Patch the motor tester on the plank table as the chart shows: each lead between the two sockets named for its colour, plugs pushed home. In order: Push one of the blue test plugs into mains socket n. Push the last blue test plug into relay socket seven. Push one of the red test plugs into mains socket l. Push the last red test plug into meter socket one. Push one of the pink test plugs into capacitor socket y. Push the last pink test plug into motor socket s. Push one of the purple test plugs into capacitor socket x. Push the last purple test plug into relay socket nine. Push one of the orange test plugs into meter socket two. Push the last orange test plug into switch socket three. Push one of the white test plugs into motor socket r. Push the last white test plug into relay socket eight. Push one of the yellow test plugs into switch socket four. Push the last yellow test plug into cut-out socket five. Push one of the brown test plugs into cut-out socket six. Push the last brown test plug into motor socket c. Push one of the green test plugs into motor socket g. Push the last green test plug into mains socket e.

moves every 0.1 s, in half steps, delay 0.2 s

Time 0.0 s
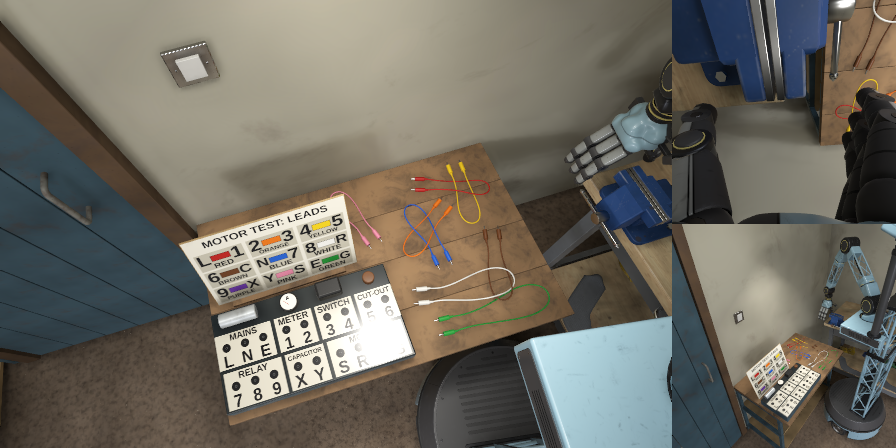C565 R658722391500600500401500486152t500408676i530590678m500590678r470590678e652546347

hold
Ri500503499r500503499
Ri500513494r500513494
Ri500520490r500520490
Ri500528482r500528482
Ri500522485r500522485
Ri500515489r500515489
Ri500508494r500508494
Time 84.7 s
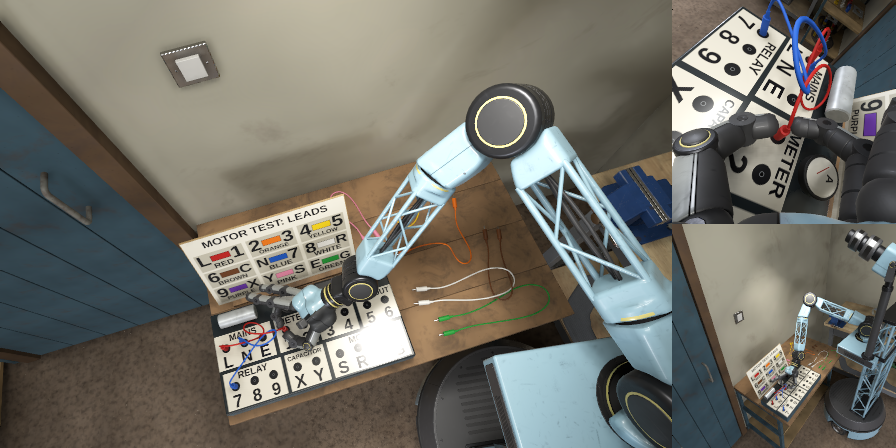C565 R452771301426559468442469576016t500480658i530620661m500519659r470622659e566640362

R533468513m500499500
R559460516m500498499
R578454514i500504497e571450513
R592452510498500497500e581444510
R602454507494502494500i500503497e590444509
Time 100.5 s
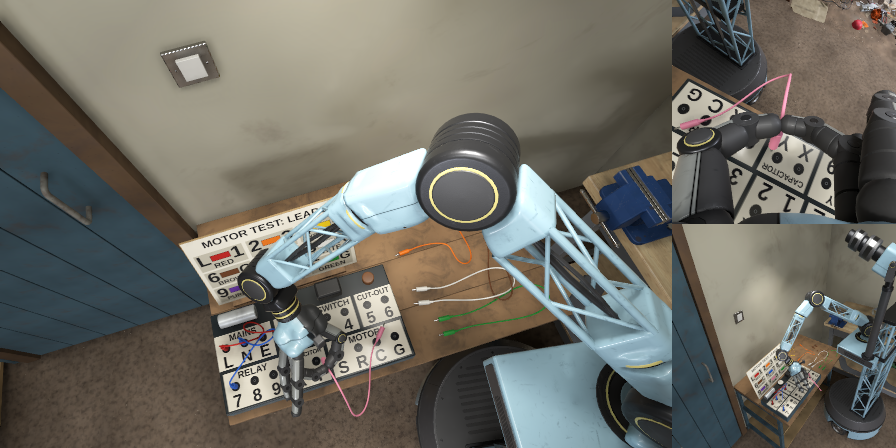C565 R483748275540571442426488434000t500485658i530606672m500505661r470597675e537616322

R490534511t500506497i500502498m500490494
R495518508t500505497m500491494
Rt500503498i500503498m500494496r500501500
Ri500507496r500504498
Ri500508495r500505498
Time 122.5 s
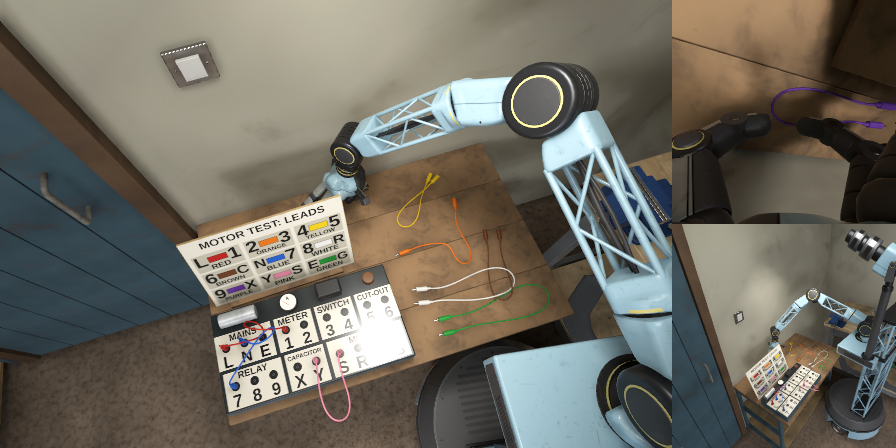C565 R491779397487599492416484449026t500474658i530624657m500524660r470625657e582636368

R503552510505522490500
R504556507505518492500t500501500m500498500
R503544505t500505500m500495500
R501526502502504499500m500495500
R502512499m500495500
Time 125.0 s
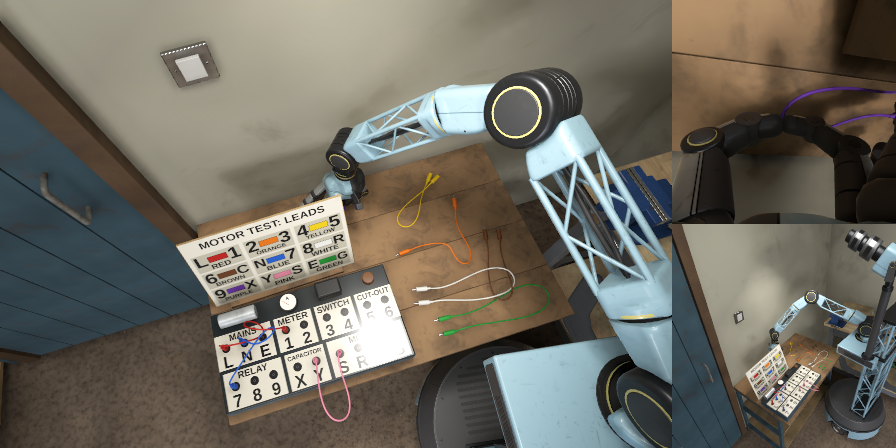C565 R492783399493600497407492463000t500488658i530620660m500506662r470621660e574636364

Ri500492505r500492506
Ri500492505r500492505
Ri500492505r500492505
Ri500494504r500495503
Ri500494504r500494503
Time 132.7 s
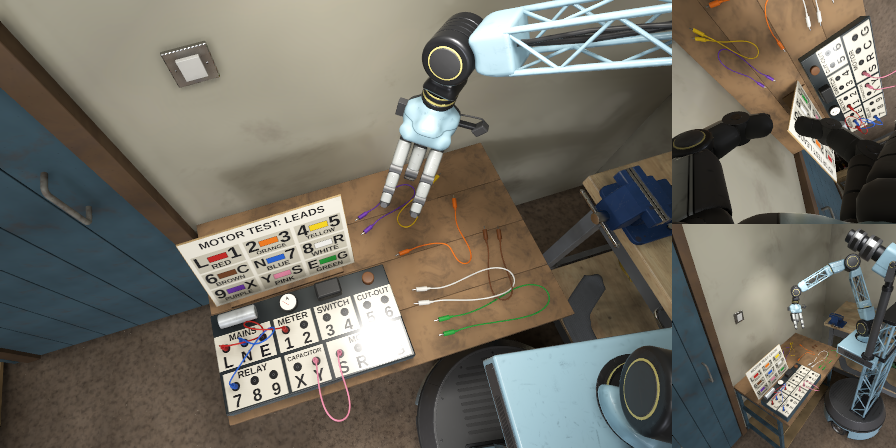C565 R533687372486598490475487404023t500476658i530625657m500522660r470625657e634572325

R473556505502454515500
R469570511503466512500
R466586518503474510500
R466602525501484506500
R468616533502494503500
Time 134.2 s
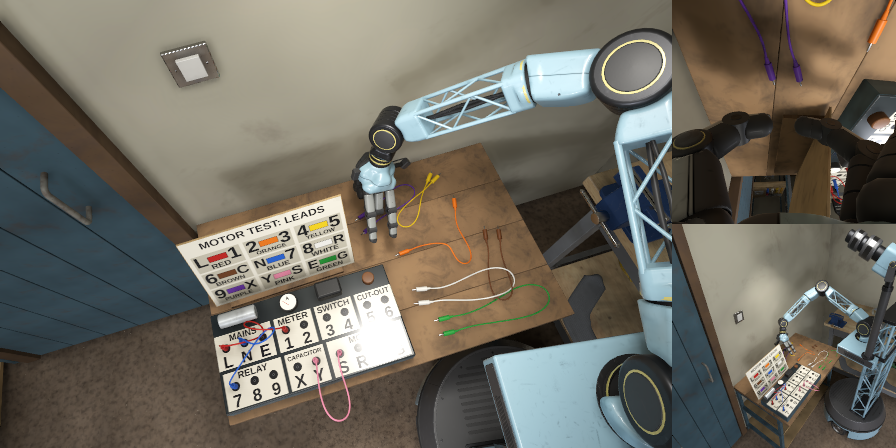C565 R506766390478596482537491407023t500476658i530625657m500522660r470625657e613633374

R495520510
hold
R500500500
hold
hold
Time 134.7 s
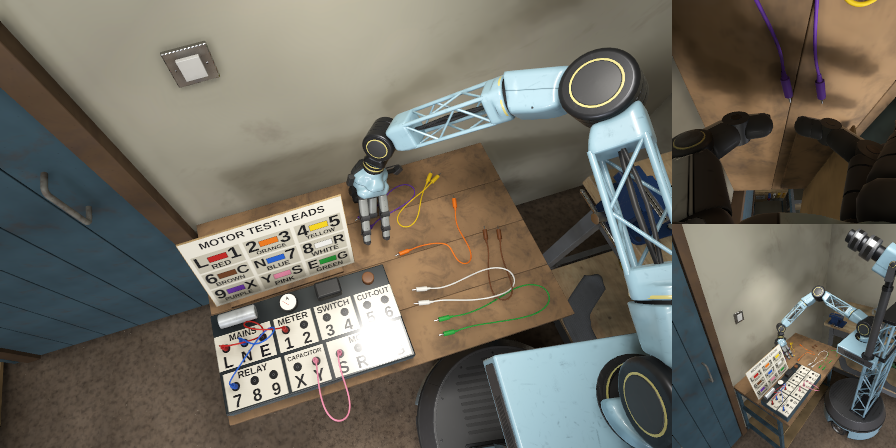C565 R504777394477596483536492407023t500476658i530625657m500522660r470625657e608643377

R507506503500498500500
R517518506500494500500
R532536514500486500500
R541550518500482500500
R537552515500486500500
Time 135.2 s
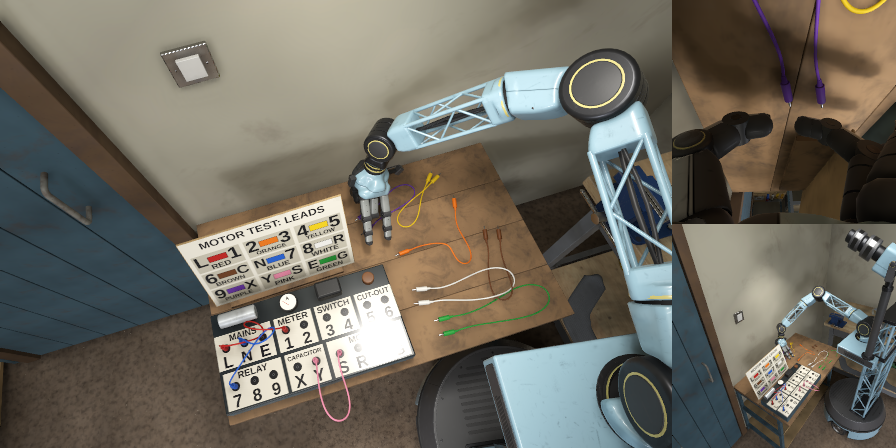C565 R505779395478596483538492408023t500476658i530625657m500522660r470625657e609644377

R523548507500492500500t500501500m500499500
R508534502t500505500m500496500
R503520501
R500508500500500500500m500495500
R501508497t500503501m500495500
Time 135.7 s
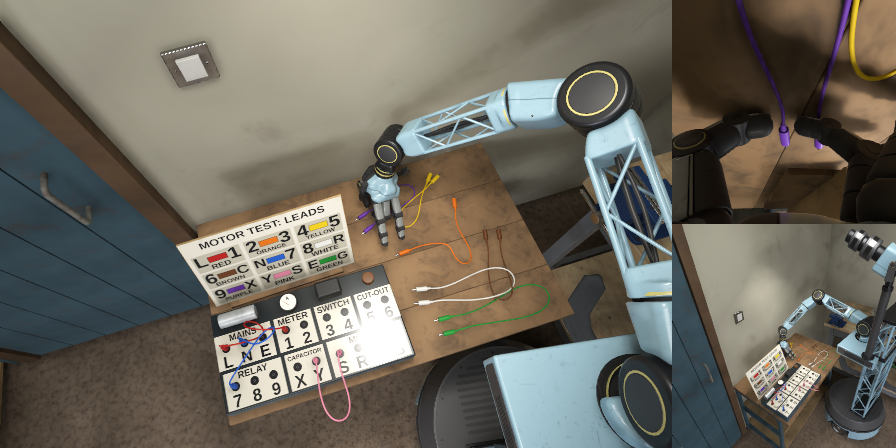C565 R512792397479596480548492413020t500477657i530625657m500521660r470625657e613654380

hold
Rm500495500
Rt500502501m500495500
Rt500503501
Rm500495500
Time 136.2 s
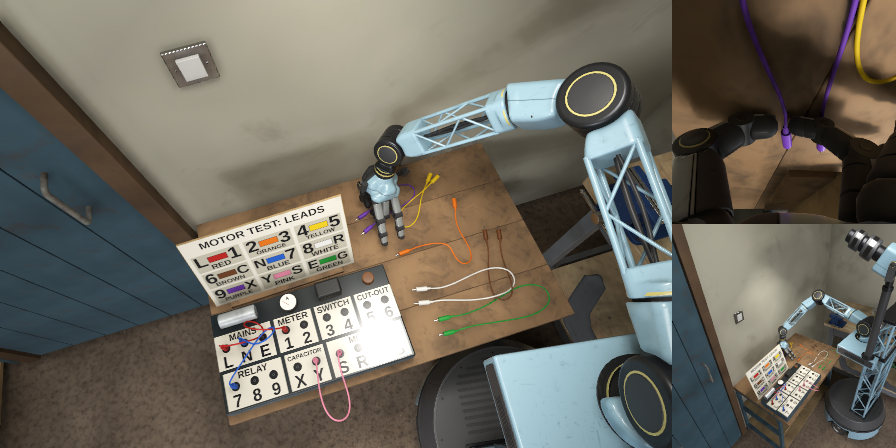C565 R512792398479596481548493413009t500482657i530625657m500514660r470625657e612654380

Rt500503501m500495500
Rt500503501m500495500
Rt500503501m500495500
R501502497t500503501m500495500
R501496497t500504501
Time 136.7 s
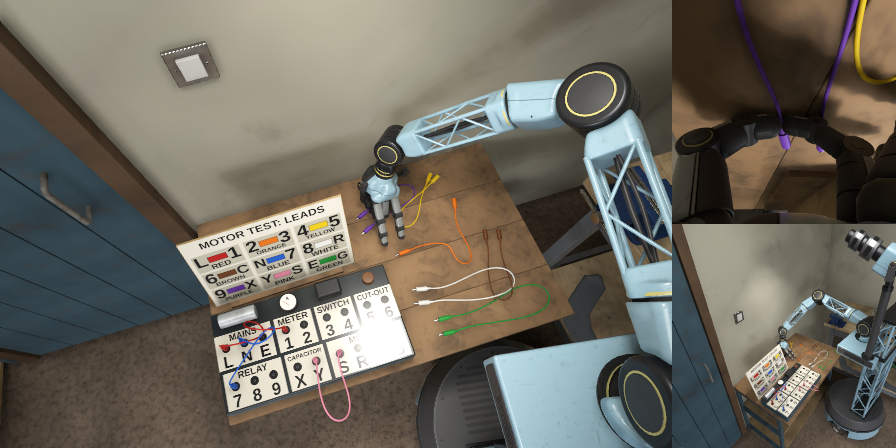C565 R512792398479596481548493413000t500485657i530625657m500507660r470625657e612654380

R501480497t500501500m500497498
R499460498t500507496i500495505m500488492r500497503
R500440500t500510494i500493506m500483488r500492506
R502432499t500507496i500493506m500487492r500492507
R500442500t500506497i500490508m500488493r500492506e517470494
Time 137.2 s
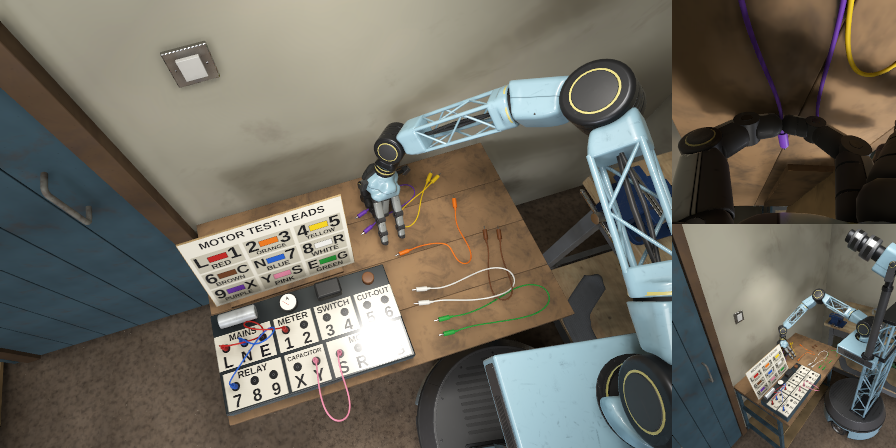C565 R512788397479596480548492413000t500486658i530624657m500507661r470625657e613651379

R499462498i500493505r500492506e512484497
R500484500t500508496i500495504m500487492r500492506
Rt500506496i500497502m500488493r500492505
R500500500r500492505
Rr500493504
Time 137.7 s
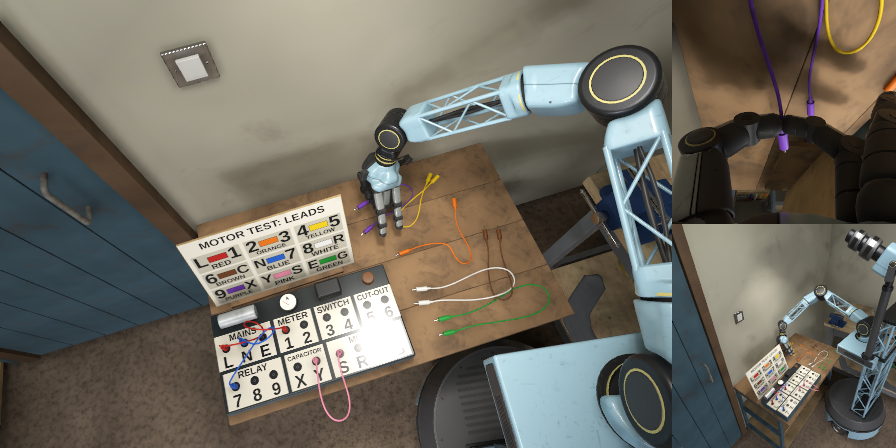C565 R513775397480596480548492413000t500486658i530608670m500506661r470612667e617643378

Ri500499500r500493504
Ri500498501r500493503
R502492499t500506497i500497501m500490494r500494503
R502476499t500505497i500495503m500491494r500495502
R505446497501504497500i500495503m500492495r500496502
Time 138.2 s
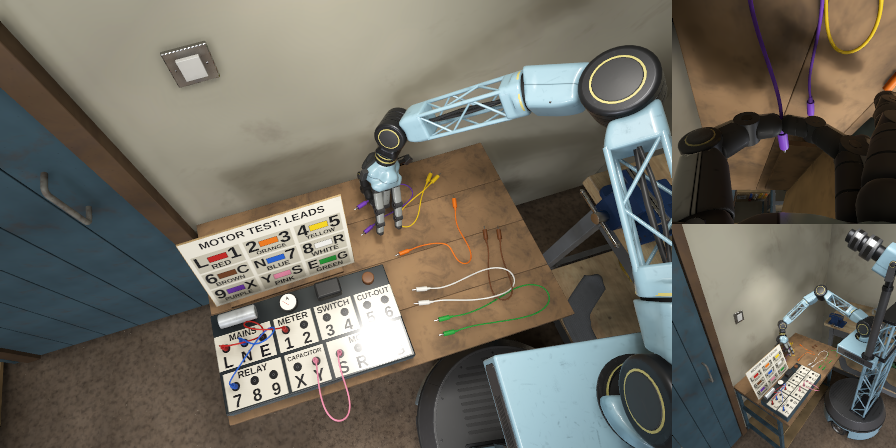C565 R512775397479596480548492413000t500486658i530606671m500506661r470601673e617644378

R510414497502506496500i500494503
R510384497503508493500i500497501
R511366496503508493500
R510358494503508493500i500497501m500490494
R515356493502508492500t500506497i500496502
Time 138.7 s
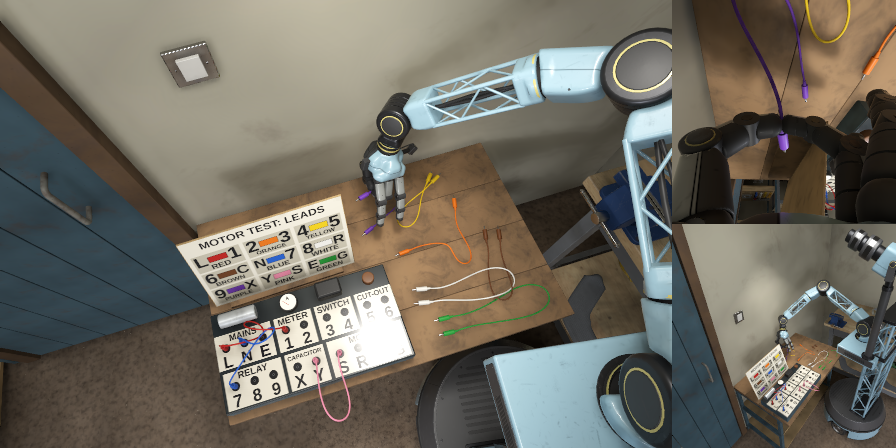C565 R514757397481597483544493410000t500486658i530599675m500506661r470595676e619629373

R513356495502510492500i500496502m500489493
R510358494502510492500t500507496i500497501m500488492
R510366494503508493500
R510380497501508495500m500488493
R507402500500508496500e506462466
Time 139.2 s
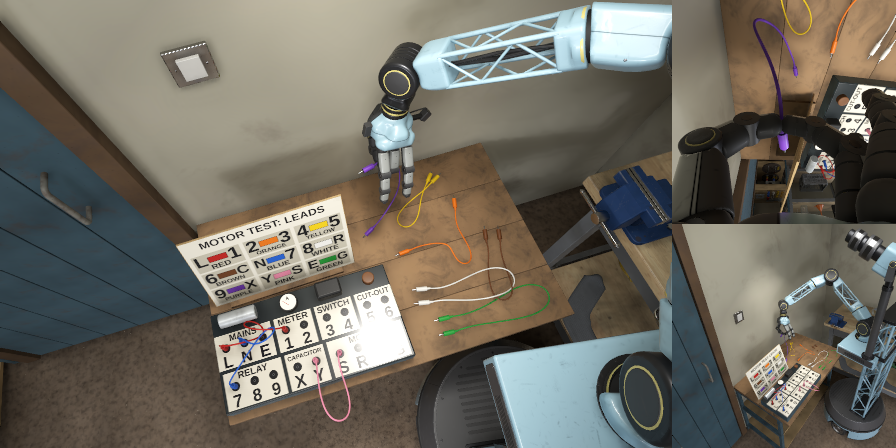C565 R518719395486598488535493407000t500486658i530595676m500506661r470595676e623603359

R503428501500506496500e502474476
R501448502500506496500e496480481
R498456501501506497500e493484485
R498456501501506497500e495484484
R499452503501506497500t500505497m500491494r500499500e495484484
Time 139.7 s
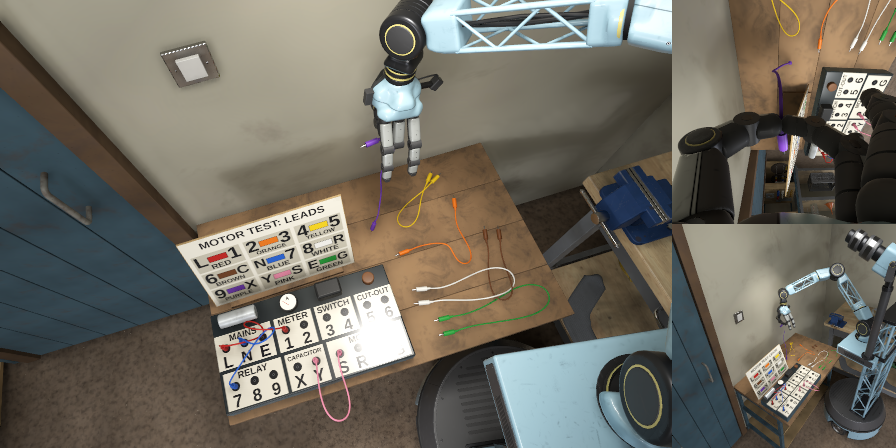C565 R519694395489599490528493404000t500486658i530594676m500506661r470595676e624592349

R498446501501506497500t500504498i500501500m500494496r500501499
R499442498502506496500i500504498r500504498
R499440494502506496500i500506498r500506497
R497442483501508497500i500506497r500505498
R499448471501508497500r500504498
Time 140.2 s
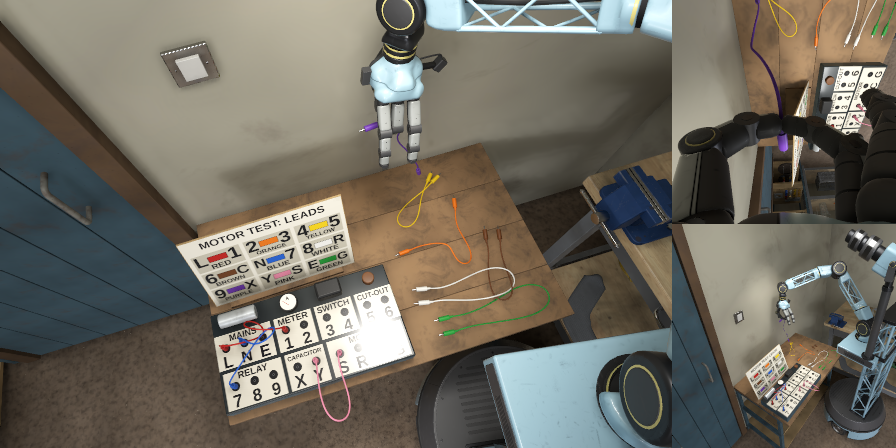C565 R519680395491599492523494403000t500486658i530596676m500506661r470596676e623586344

R496454458502508496500
R496460442502510496500i500502499r500502499
R495468429501510497500
R494472415501510497500i500499500m500492496r500499500
R493478402502512496500t500505497i500496502m500491495r500497502
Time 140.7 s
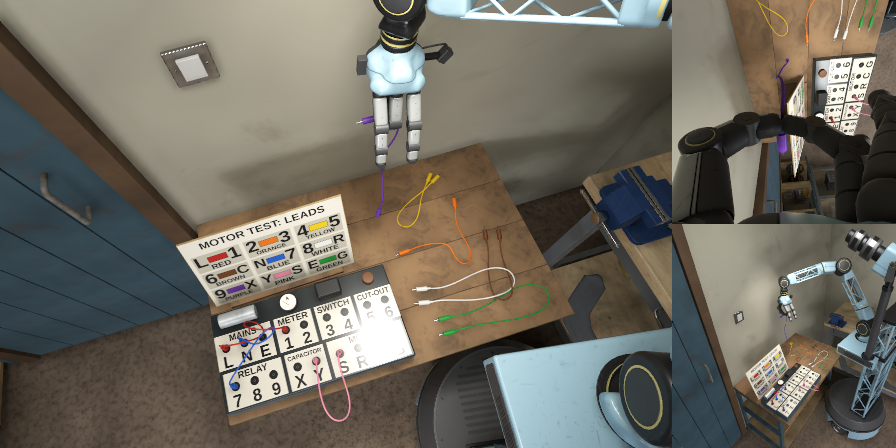C565 R518667386494600494514495401000t500486658i530601673m500506661r470601673e622578333

R490484387501514495500i500495502m500491494r500495502
R490490375500512496500t500506497i500495502m500490494r500495502
R491498372501512497500t500507496i500496502m500489493r500496502
R491502372501514497500m500488493r500498501
R490506378501512497500e491472426
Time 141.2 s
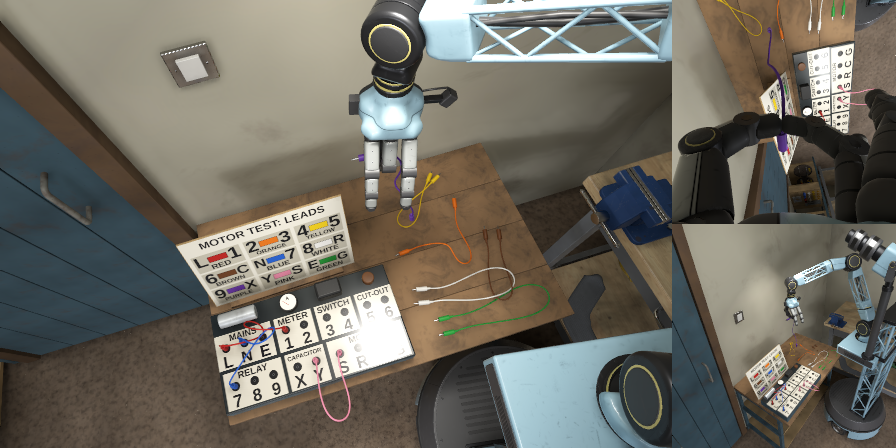C565 R515662358496600497503497400000t500486658i530598675m500506661r470597675e620565313

R491512391501510497500i500499501r500499501e491478438
R494516408501510497500
R496518419499510498500
R495524433499508498500r500499500
R497528448499508498500
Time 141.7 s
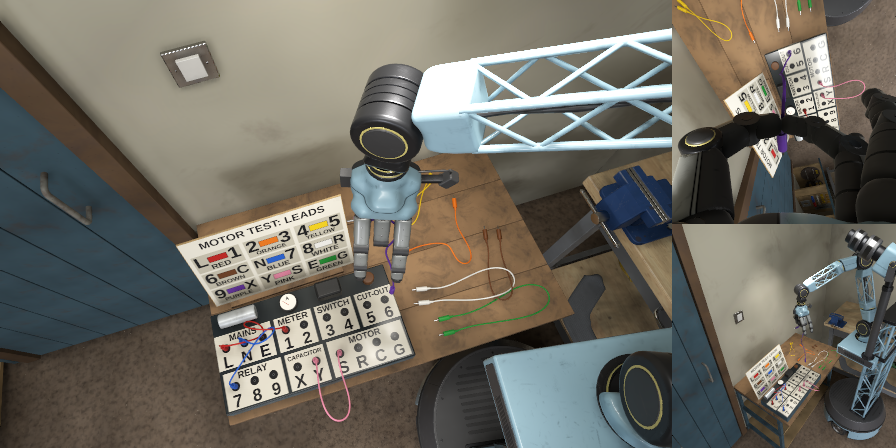C565 R513664327499600500491500400000t500486658i530595676m500506661r470596676e617557292

R496532463500506500500
R499536475500504500500
R495542484499504498500
R489548490499504498500t500506497i500499500m500490494
R479546492498504497500t500504498m500493496
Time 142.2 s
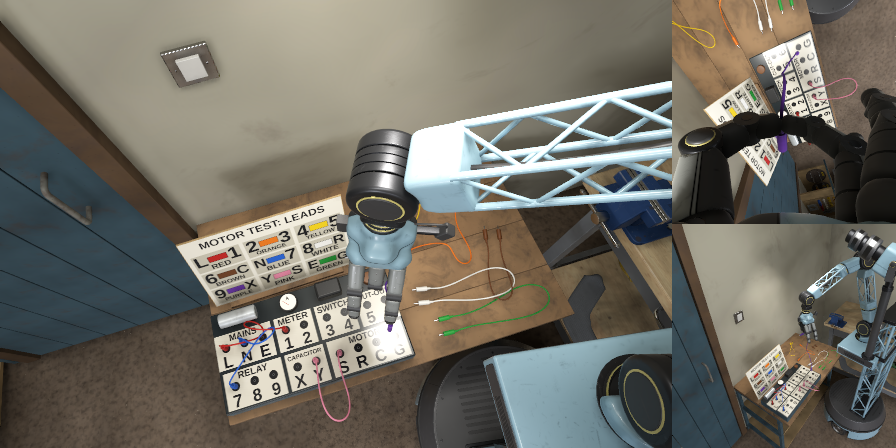C565 R512672314500600501484501401000t500486658i530595676m500506661r470594676e615556289

R466540483497504495500i500502499r500502499
R455540480496506493500i500504498r500504499
R452542478495506491500i500505497r500505498
R451544476496506489500i500505498r500504498
R450546474496504489500t500505497i500502499m500492495r500501499
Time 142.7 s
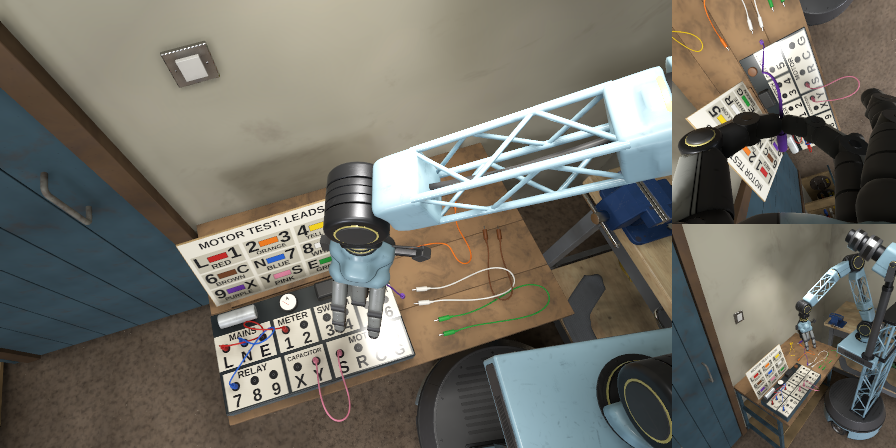C565 R505685310505600498480499402000t500486659i530596676m500506662r470596676e604562304

R448550471495506487500t500504498m500493496
R447558469493506481500i500501500r500501499
R448566468493506476500
R447570466492506475500
R451568464491508473500r500501500
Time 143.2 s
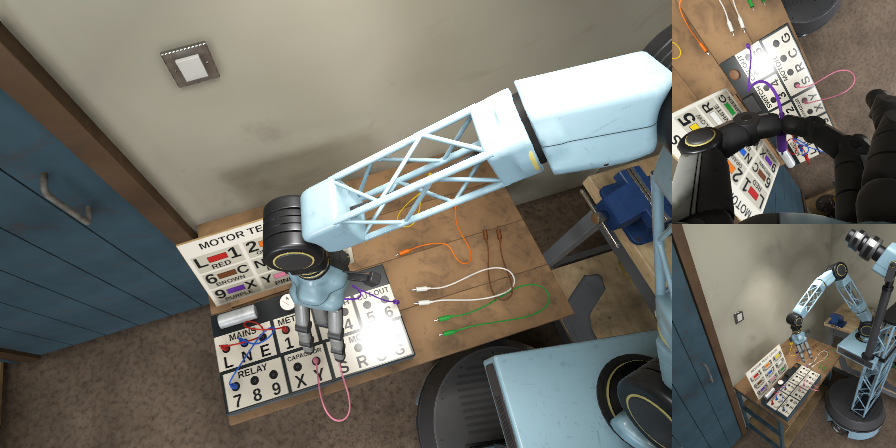C565 R491698302518598492474497403000t500486659i530600674m500506662r470599674e580577318

R452568463491508473500i500501499r500501500
R459570459491506470500r500502500
R479570442490506464500
R498576431490508460500t500505497i500499500m500492495r500499500
R505600441492506467500t500504497i500497502m500493495
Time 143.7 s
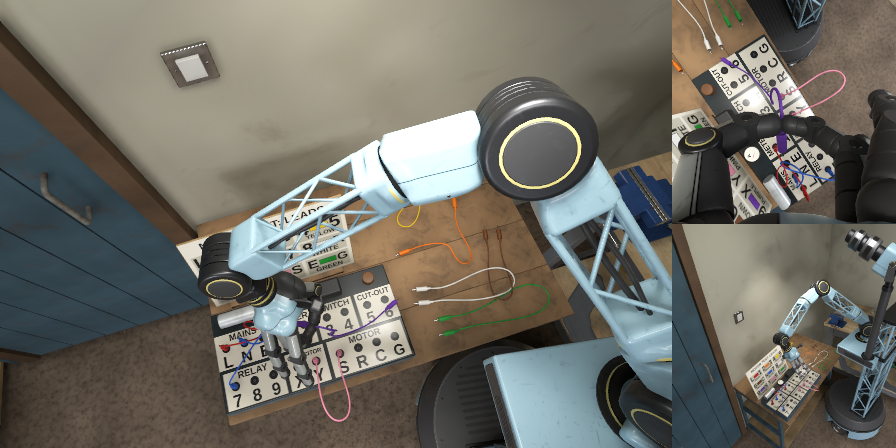C565 R478717292543588482467497406000t500486659i530602673m500506662r470602673e549603324

R504622460494504478500i500498501m500493496r500499500
R498622473495504484500t500505497m500492495r500499500
R490608480497504490500i500498501r500497501e454598497
R480588491500502496500t500506497i500497501m500491494r500496502e464582494
R476568498499500498500i500496502m500490493r500496502
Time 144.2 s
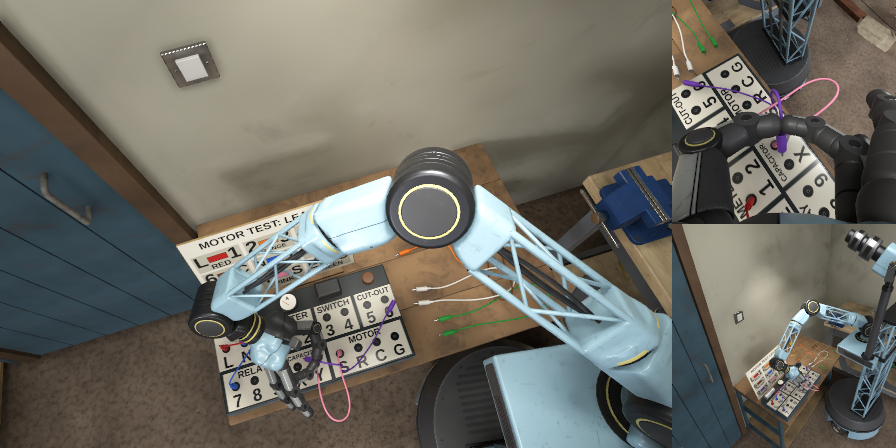C565 R478745279565571473461500408000t500486659i530600674m500506661r470601673e527632321

R478544502t500507496m500489493
R485528502i500498501m500488493r500498501
R492510502m500490494r500498501
Rt500505497i500499500m500493495
Rt500504498i500502499m500494496r500502499
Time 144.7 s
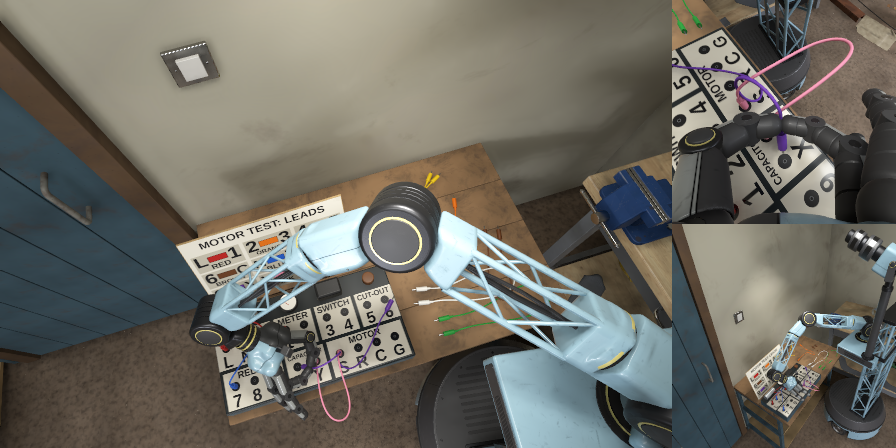C565 R472761278567569472461500408000t500486659i530596676m500506661r470596675e520649319

R502500499i500504498r500504498
Ri500506497r500506497
R500502500
R498504501i500504498r500504498
R494512501
